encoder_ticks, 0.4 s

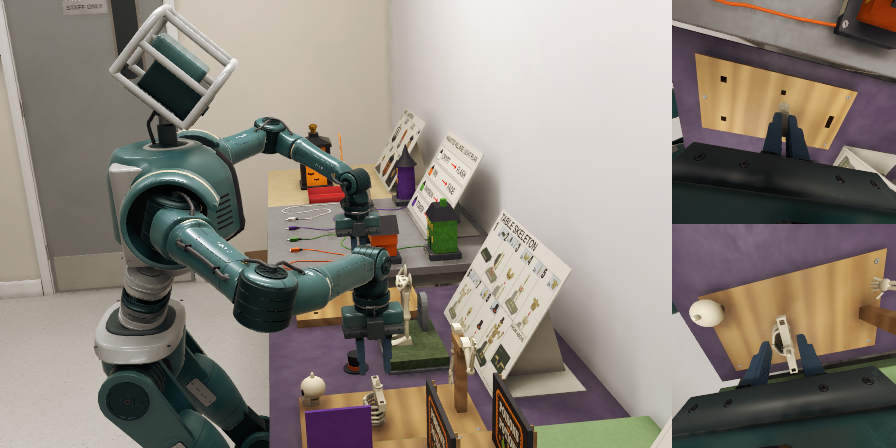R joints 72 60 -88 115 -104 82 -35, 399 -253 102, 1 0 -100, 100 0 1, 36. L joints 98 59 -116 106 -91 71 -44, 436 292 119, 1 0 -100, 100 -1 1, 7. Torso joints 380. Base. Camera 250 -1497 775, 7 95 -30, 99 -9 -5
2872,2731,1052,3355,869,2978,1654,36,3167,2717,734,3258,1011,2854,1553,7,380,0,0,2048

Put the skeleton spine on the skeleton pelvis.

2874,2732,1053,3356,871,2980,1654,36,3217,2591,797,3248,1087,2931,1654,0,379,0,0,2048
